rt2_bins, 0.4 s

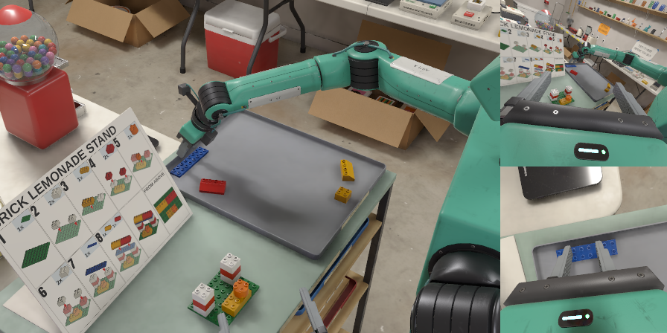R 812 -206 54, 46 -5 -89, -13 -99 -1, 41. L 326 341 328, 63 -77 -7, -75 -63 21, 110. Camera 118 803 1029, 34 -68 -65, -89 -46 1

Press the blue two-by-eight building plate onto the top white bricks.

0 127 128 116 128 128 130 231 128 128 128 128 128 128 0
